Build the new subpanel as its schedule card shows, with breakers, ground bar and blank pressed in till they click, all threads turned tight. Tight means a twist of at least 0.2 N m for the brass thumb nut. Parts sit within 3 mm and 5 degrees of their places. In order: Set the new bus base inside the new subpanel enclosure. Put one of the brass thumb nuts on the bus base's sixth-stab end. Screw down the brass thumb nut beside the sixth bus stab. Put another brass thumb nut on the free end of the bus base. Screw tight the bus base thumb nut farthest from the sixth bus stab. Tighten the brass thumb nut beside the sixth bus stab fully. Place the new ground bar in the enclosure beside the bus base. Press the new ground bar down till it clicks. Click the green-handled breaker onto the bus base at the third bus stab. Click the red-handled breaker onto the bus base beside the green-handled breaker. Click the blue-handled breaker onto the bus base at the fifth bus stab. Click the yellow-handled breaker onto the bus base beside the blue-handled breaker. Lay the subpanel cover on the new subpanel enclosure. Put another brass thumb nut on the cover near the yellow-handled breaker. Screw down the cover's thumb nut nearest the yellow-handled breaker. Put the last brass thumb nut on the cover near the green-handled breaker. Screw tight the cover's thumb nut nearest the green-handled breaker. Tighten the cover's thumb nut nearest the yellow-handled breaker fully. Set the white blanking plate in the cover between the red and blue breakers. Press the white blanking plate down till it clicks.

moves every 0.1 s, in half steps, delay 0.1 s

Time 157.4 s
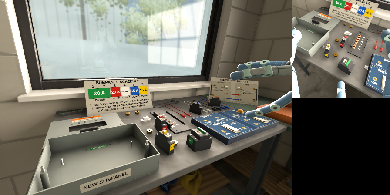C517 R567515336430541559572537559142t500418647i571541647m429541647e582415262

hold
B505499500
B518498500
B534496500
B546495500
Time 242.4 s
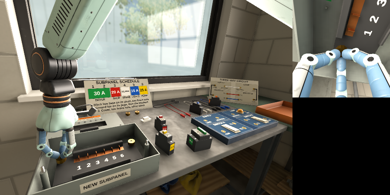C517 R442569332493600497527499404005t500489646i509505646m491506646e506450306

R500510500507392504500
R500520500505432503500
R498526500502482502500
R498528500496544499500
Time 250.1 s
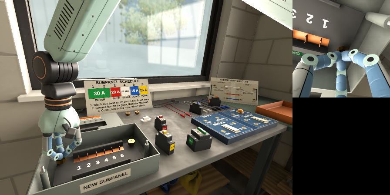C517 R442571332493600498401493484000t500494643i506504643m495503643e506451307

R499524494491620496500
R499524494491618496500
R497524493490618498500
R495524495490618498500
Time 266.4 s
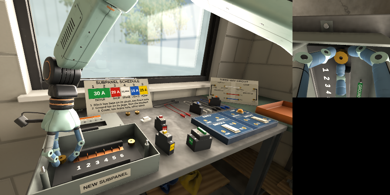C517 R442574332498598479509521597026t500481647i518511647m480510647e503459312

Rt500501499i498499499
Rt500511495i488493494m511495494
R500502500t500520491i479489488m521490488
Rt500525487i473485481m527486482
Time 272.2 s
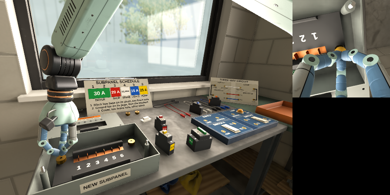C517 R442568332494599487401496515000t500493645i507504644m494504645e507451309

R500500500511396513500t500498501
R500500500509398512500
R500500500510398510500
R500500498512398511500
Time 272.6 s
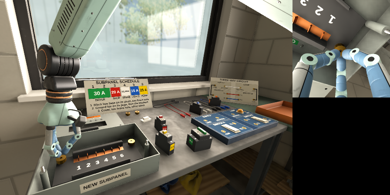C517 R442568332493599489420488441005t500489646i509505646m491505646e507451308

R500500498512396511500
R500500500510398509500
R500500500511398507500
R500500500513398507500
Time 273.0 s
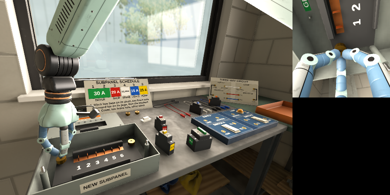C517 R442568332493599492485491401005t500489646i509505646m491505646e507450307

R500500500513396507500
R500500498511396507500
R500502500509404504500
R500510500505440503500
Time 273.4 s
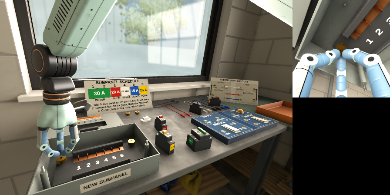C517 R442568332493600496559501419005t500489646i509505646m491505646e507449306

R500522500502478500500
R500528500
R500530500500508500500
R500528500496550499500i501500501
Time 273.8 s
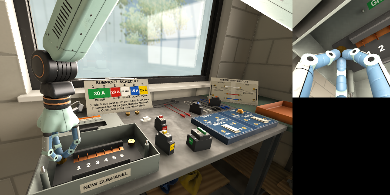C517 R442571332493600497578503438005t500490646i509506645m491506646e506451307

R500528500493594496500t500499501i501500502
R500528500491614494500t500502499i498498499m503497498
R500528498491618494500t500507497i492495496m509493495
R500526498489618495500t500511494i487491491m515490490
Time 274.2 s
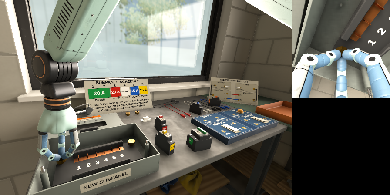C517 R442571332492600498533501406004t500491645i508506645m492506646e506451307

R501526496489618495500t500512494i484490490m516491489
R499524496489618495500t500512494i484489489m515491489
R499524496489620495500m515490489
R497522495489620495500
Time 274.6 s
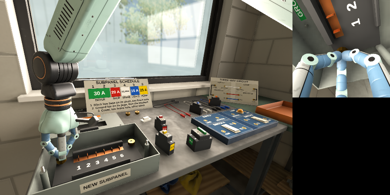C517 R442571332492600498449494414000t500494643i506504643m495504644e506451307

R497522495489618495500
R495522495491618496500
R495522497491618496500
R497522495489618495500
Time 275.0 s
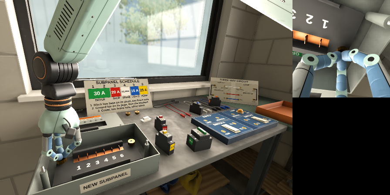C517 R442571332493600498401493485000t500494643i507504643m496504643e505451307

R499522494488620497500
R501522494491618496500
R501522494489618495500
R500522492489620495500t500509495i485491490m514490490
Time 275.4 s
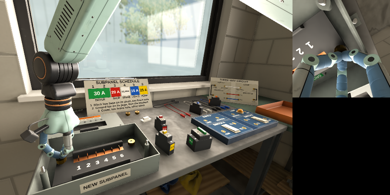C517 R442571333492600498425495566000t500495643i507504644m496505643e506451307

R502522492489618495500m513490490
R502522492489618495500t500508496i486491491m513490491
R501522494489618493500t500509495i485491490
R501522494489618493500i484491490m514489490
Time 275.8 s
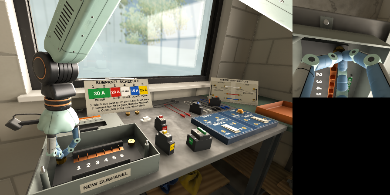C517 R441572333492600498503503600000t500495643i507504643m496505643e506451307

R504522493489618495500
R504522493489620495500
R504522493489618493500
R504522493489620493500t500510494
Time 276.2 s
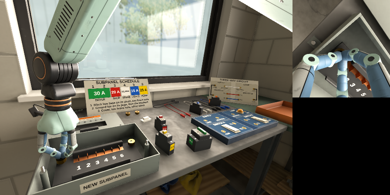C517 R441572333491600498578508562000t500495643i507503643m496505643e506451307

R504522493489610493500
R504522493493570496500t500511494
R506522493497528497500
hold
